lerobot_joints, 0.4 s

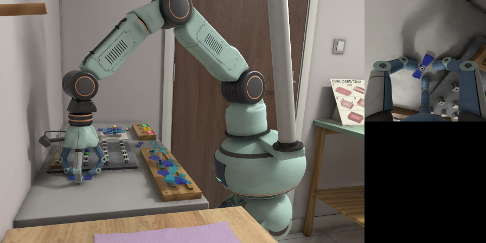R joints -25 37 89 -7 44 118, 481 235 -1, 1 0 -100, 3 -100 0, 32, tips 0 -24 132, 21 12 132, -20 12 132. Torso joints 177. Base. Camera 333 1022 314, -15 -97 -19, -99 14 4
{"j1.pos": -24.9, "j2.pos": 36.9, "j3.pos": 88.7, "j4.pos": -6.5, "j5.pos": 44.3, "j6.pos": 117.6, "grip.pos": 22, "thumb_x.pos": 0.0, "thumb_y.pos": -24.3, "thumb_z.pos": 132.4, "index_x.pos": 20.5, "index_y.pos": 12.0, "index_z.pos": 132.3, "middle_x.pos": -20.4, "middle_y.pos": 11.8, "middle_z.pos": 132.1, "t1.pos": 176.6, "forward.pos": 0.0, "left.pos": 0.0, "turn_left.pos": 0.0}

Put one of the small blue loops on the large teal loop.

{"j1.pos": -24.8, "j2.pos": 37.1, "j3.pos": 88.7, "j4.pos": -6.6, "j5.pos": 44.2, "j6.pos": 117.6, "grip.pos": 14, "thumb_x.pos": 0.0, "thumb_y.pos": -17.8, "thumb_z.pos": 132.3, "index_x.pos": 14.2, "index_y.pos": 8.8, "index_z.pos": 132.3, "middle_x.pos": -14.1, "middle_y.pos": 8.6, "middle_z.pos": 132.1, "t1.pos": 176.5, "forward.pos": -0.2, "left.pos": 0.0, "turn_left.pos": 0.0}
